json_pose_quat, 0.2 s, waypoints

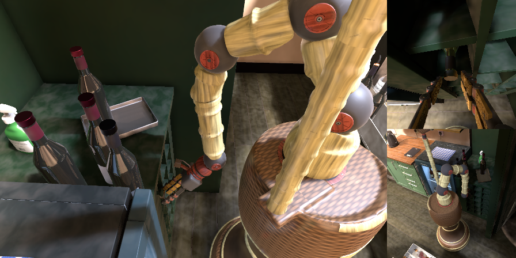R 329 342 640, 25 63 -74, 82 -54 -18, 49. Camera -169 503 1545, 61 -35 -71, -51 -86 -1
{"arm": {"position": [0.329, 0.342, 0.640], "rotation": [0.241, -0.834, -0.415, -0.270], "gripper": 0.049}}

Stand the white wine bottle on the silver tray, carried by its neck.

{"arm": {"position": [0.339, 0.361, 0.634], "rotation": [0.241, -0.834, -0.416, -0.271]}}
